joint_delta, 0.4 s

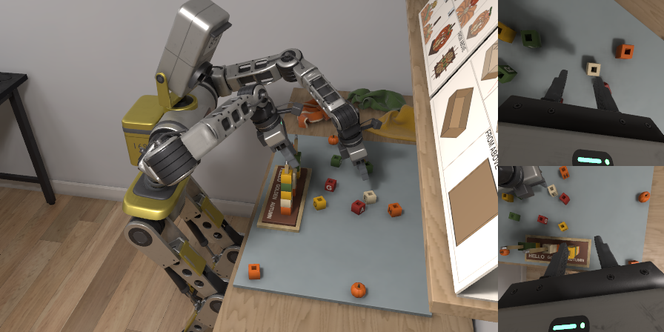R joints 142 48 -109 123 106 -75 57, 396 -139 267, 46 12 -88, 27 -96 1, 47. L joints 108 7 -113 67 95 -74 76, 585 45 111, 32 11 -94, 31 -95 -1, 47. Torso joints 334. Base. Camera 549 -1208 1027, -20 78 -59, 97 22 -4

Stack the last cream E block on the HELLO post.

R483656502434536403231500 L444410496352498494506500 B500500500
